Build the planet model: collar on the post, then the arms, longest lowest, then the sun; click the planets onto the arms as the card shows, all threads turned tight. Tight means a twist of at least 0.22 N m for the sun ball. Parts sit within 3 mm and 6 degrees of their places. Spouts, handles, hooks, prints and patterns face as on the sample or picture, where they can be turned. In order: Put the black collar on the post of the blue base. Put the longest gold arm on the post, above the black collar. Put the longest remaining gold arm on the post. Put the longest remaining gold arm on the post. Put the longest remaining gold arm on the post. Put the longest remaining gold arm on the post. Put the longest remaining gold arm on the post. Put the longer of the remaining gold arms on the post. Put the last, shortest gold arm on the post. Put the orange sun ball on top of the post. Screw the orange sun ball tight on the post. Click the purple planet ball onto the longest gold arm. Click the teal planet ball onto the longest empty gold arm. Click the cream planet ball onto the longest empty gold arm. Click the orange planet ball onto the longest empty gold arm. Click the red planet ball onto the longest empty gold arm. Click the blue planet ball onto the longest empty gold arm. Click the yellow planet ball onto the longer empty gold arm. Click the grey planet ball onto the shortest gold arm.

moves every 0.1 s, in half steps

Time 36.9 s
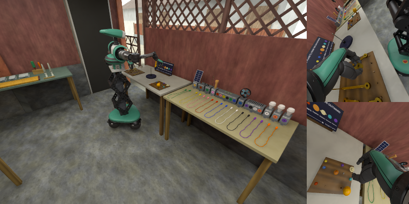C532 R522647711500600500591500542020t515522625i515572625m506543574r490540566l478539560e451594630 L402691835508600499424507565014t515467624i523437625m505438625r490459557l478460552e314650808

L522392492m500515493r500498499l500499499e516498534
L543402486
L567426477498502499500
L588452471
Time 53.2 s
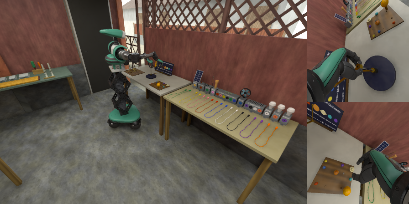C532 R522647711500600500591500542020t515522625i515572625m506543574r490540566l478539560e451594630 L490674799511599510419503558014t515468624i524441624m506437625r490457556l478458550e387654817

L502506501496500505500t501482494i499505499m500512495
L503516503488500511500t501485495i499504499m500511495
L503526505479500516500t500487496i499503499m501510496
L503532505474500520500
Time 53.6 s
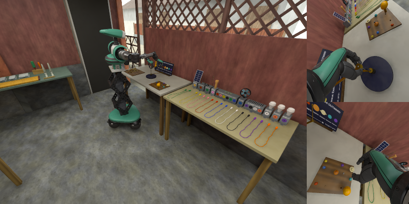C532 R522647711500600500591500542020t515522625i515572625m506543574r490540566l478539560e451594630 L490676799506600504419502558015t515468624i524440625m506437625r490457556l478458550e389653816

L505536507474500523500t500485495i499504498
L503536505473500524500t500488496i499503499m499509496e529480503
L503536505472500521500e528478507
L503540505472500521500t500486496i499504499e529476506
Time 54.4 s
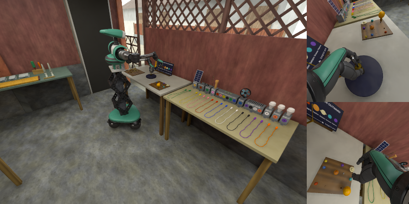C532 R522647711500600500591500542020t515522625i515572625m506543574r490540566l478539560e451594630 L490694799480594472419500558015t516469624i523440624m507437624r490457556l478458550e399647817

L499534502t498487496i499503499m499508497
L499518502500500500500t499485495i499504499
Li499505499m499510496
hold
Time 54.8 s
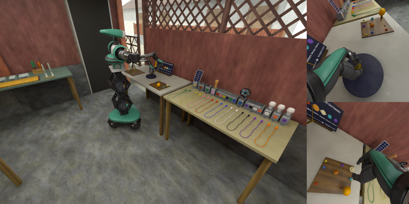C532 R522647711500600500591500542020t515522625i515572625m506543574r490540566l479539560e451594630 L490698799480594472419500558015t515468624i523439625m506437624r490457556l478458550e399647816

Lt499485495
hold
Lt499492498i500502499m500505498
L500502503t500499500i500499500m500500501
Lt500501500m500499500
L499500502t500502500i500498500m500499500
L500496500t500502500i500498500m500498500
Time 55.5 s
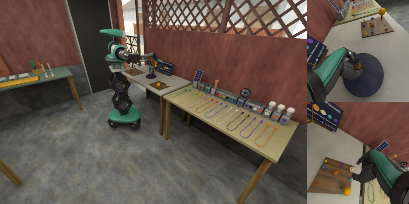C532 R522647711500600500591500542020t515522625i515572625m506543574r490540566l479539560e451594630 L490698799480594472419500558019t516470624i524438625m506435624r490457556l478458550e399647816

L500490500t500503500i500498500m500498500
L500474500i499498500m500497500
L500454500i500497500m500499500r500500501l500500501
L500430500t500502500i500497500r500502504l500501503
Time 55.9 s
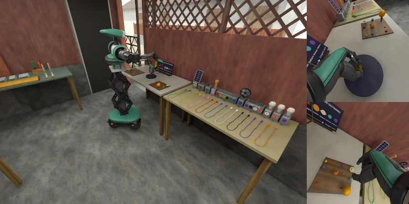C532 R522647711500600500591500542020t515522625i515572625m506543574r490540566l478539560e451594630 L490694799480594472418500558024t516473624i523435625m506432624r490457556l478458551e398647817

L500408500i501497500m500500501r500501503l501503504
L497392500t499502500r500502506l501501504
L492388504500502500500m500499500
L478392511500506500500m500499500r500500504l500500502
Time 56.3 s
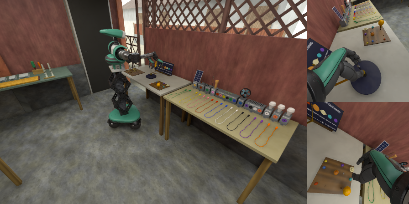C532 R522647711500600500591500542020t515522625i515572625m506543574r490540566l478539560e451594630 L489673799481594473419500558027t515475624i524432625m506432625r490459562l478460555e399645821

L461400520501508498500r500500503l500500502
L441422532502512494500
L419456542503516493500r500500502l500500502
L406490550503518493500r500500502
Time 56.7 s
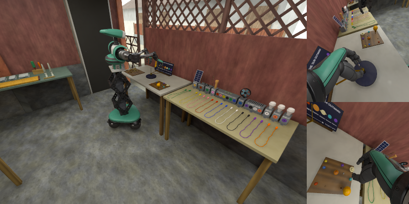C532 R522647711500600500591500542020t515522625i515572625m506543574r490540566l478539560e451594630 L478657806483596476423502564028t515475624i524432625m506431625r490459565l478460557e393644828

L402518551502518494500
L406538550502518494500l501500501
L408550549505518494500
L410554548505518494500
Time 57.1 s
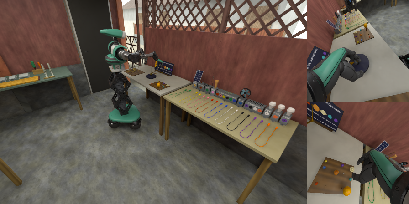C532 R522647711500600500591500542020t515522625i515572625m506543574r490540566l478539560e451594630 L459663816486597481432504573028t515475624i524432625m506431625r490459566l479460559e375648833

L410554548505518494500l500501501
L410552548503518493500
L412552547503518493500
L412554547505518494500
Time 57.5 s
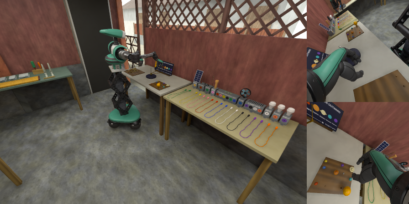C532 R522647711500600500591500542020t515522625i515572625m506543574r490540566l478539560e451594630 L440674826489598485441506581028t515475624i524432625m506431625r490459566l478461560e356649835

L412554547505518494500
L412552547505518494500
L412550547505516494500
L412552547503516493500e438490488
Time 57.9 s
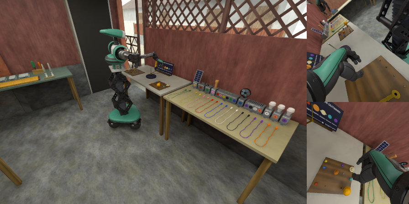C532 R522647711500600500591500542020t515522625i515572625m506543574r490540566l479539560e451594630 L422685836493599490452506587028t515475624i524432625m506431625r490459566l478461560e340647835

L412552547503518493500e445490486
L417550546504516495500
L422546542504516495500
L434538537504514495500
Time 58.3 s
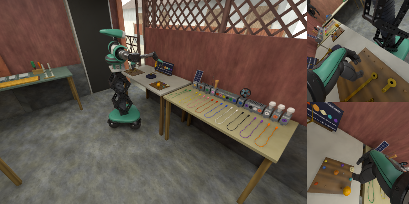C532 R522647711500600500591500542020t515522625i515572625m506543574r490540566l478539560e451594630 L405696846498600492462506592028t515475624i524432625m506431625r490459566l478461560e329644832

L450528526503510497500
L471516517503506500500
L487508507
hold
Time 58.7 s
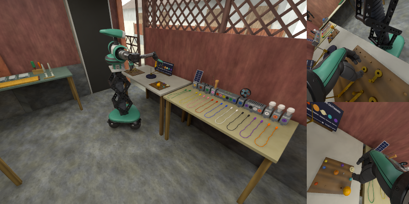C532 R522647711500600500591500542020t515522625i515572625m506543574r490540566l479539560e451594630 L398700850499600494467505594028t515475624i524432625m506431625r490459566l478461560e326643832

L501500498500500500500
hold
hold
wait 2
L500522503
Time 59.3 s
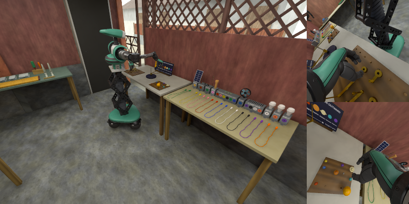C532 R522647711500600500591500542020t515522625i515572625m506543574r490540566l479539560e451594630 L398700850499600494467505594028t515475624i524432625m506431625r490459566l478461560e326643831

L499546504500498500500
L499552504
L500542503
L500524500501500498500
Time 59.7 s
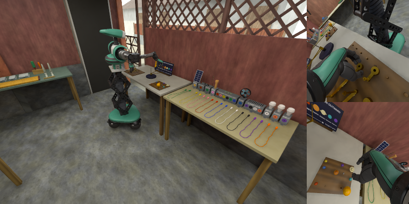C532 R522647711500600500591500542020t515522625i515572625m506543574r490540566l479539560e451594630 L398710850499600494466506594028t515475624i524432625m506431625r490459566l478461560e329645831

hold
hold
Lt500498500i500501500m500502500
Lt500493500i500507500m500508500
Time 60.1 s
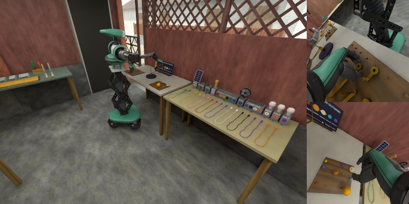C532 R522647711500600500591500542020t515522625i515572625m506543574r490540566l478539560e451594630 L398710850500600494466505594027t515474624i524432625m506432625r490459566l478461560e328646830

Lt500489500i500510500m500511500
Lt500498500i499500500m500501500
Lt501490497i499502499m500504498r500500498l501499498
Lt502480493i498506497m500508495r500500497
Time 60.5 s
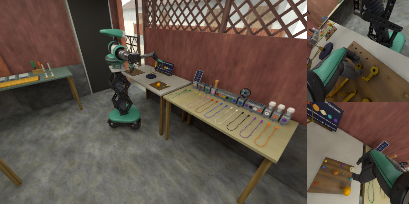C532 R522647711500600500591500542020t515522625i515572625m506543574r490540566l478539560e451594630 L398710850499600494466505594017t515468624i523436625m506436625r490459565l479461559e328645830

Lt502479493i499510497m500510495l501499497
Lt502483494r500500497
Lt501482493i499510497m499511495r500500497l500500498
Lt501481493i498510497m499511496r500500497l500500498
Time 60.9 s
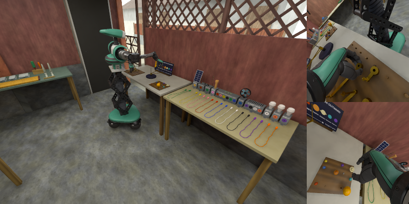C532 R522647711500600500591500542020t515522625i515572625m506543574r490540566l478539560e451594630 L398710850500600494466505594015t515467623i524437625m506437625r490459562l479460556e328646830

Lt501480493r500500497l500500498
L502496501t502479493i498511497r500500497l500499498
L509482495502500494500t502479492m500512495l500499498
L521464486505500491500t502478492r500499497l500499498
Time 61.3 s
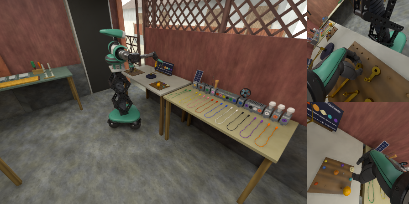C532 R522647711500600500591500542020t515522625i515572625m506543574r490540566l479539560e451594630 L399708850502600495466505594015t515467624i524438625m506437625r490459559l479459553e328645830

L547456471505500494500t502478491i498511496l500499498
L571456460t502477491l500499498
L586458454i498512496m500513494r499499499
L589458454t502476491r499499499
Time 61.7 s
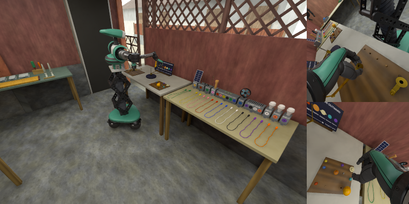C532 R522647711500600500591500542020t515522625i515572625m506543574r490540566l479539560e451594630 L414699842503600497466504594015t515467624i524438625m506437625r490458557l478458551e332647831

L589456454t503475490
L589456451
L589456451
L589456451
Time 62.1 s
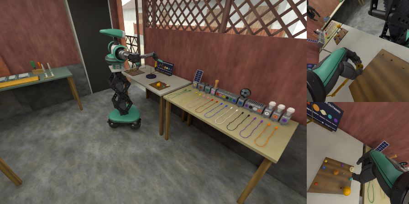C532 R522647711500600500591500542020t515522625i515572625m506543574r490540566l479539560e451594630 L433690832503600497467504594015t515467624i524438625m507437625r490458556l478458551e346650833

L589456454500498497500
L589458454
L589458454
L590456452498500499500
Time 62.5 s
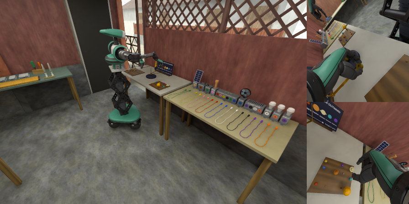C532 R522647711500600500591500542020t515522625i515572625m506543574r490540566l479539560e451594630 L451681822503600497466504594015t515467624i524438625m507437625r490458556l478458551e363651833

L589456454
L589456451
L589456454
L589456454
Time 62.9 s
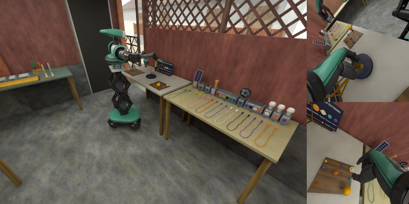C532 R522647711500600500591500542020t515522625i515572625m506543574r490540566l478539560e451594630 L470672812503600497466504594015t515467624i524438625m507437625r490458556l478458551e382648830

L589456454
L589458454
L582464456
L573474461500498497500
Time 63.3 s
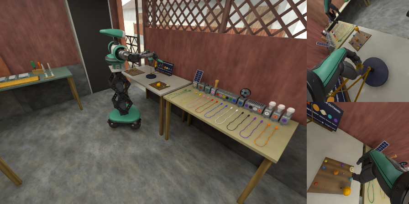C532 R522647711500600500591500542020t515522625i515572625m506543574r490540566l479539560e451594630 L488664803503600497467504594015t515467624i524438625m507437625r490458556l478458551e400641824

L546500475
L520520491
L504522498
hold
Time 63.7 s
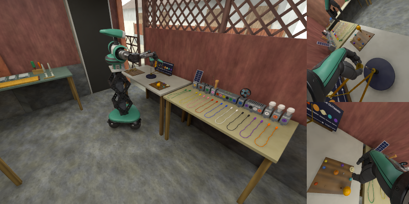C532 R522647711500600500591500542020t515522625i515572625m506543574r490540566l479539560e451594630 L492667801504600497466504594015t515467624i524438625m507437625r490458556l478458551e405638821

hold
hold
L500500500
hold
hold
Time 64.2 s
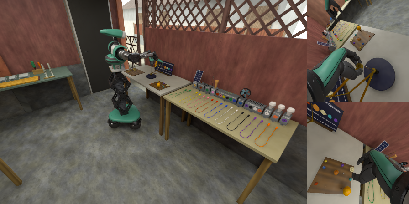C532 R522647711500600500591500542020t515522625i515572625m506543574r490540566l479539560e451594630 L492667800504600497466504594015t515467624i524438625m507437625r490458556l478458551e405639821

hold
L497500500
L494502498500502500500
L493504497
L493506497
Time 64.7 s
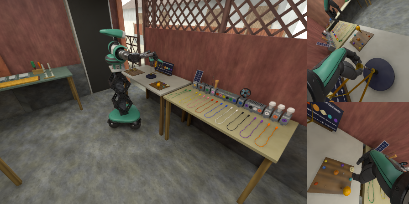C532 R522647711500600500591500542020t515522625i515572625m506543574r490540566l478539560e451594630 L491667800504600497467504594015t515467624i524438625m507437625r490458556l478458551e404639821

L494506498
L494508498498500499500
L496508499
L497510500
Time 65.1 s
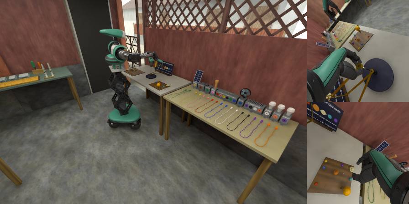C532 R522647711500600500591500542020t515522625i515572625m506543574r490540566l479539560e451594630 L490669800504600496467505594015t515467624i524438625m507437625r490458556l478458551e402641821

L500510500
L500510500
L500508500
L500510500
